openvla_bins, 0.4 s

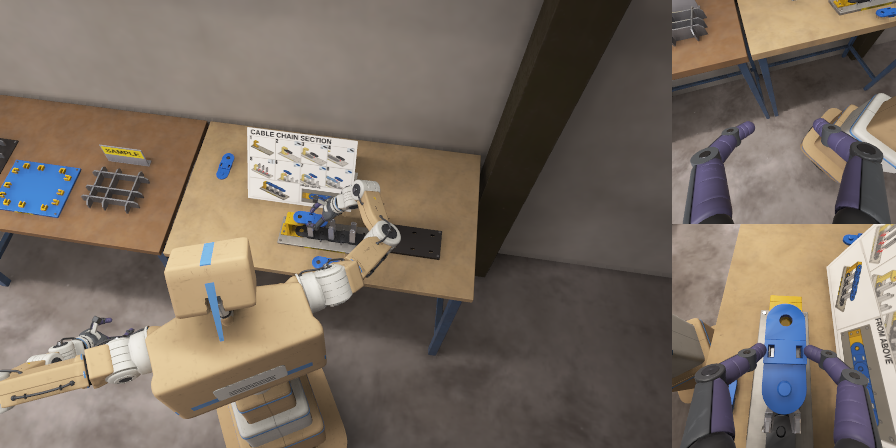R -91 -22 2044, -63 28 72, 17 -86 48, 43, tips 0 -28 145, 0 31 146. L -697 329 1787, 30 -19 94, 91 35 -22, 68, tips 0 43 146, 0 -42 147. Base. Camera 1895, -1 -50 -87

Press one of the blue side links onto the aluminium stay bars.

128 132 134 128 128 128 56 128 128 128 128 128 128 128 128 128 128 128 128 139 128 128 128 128 128 128 128 128 128
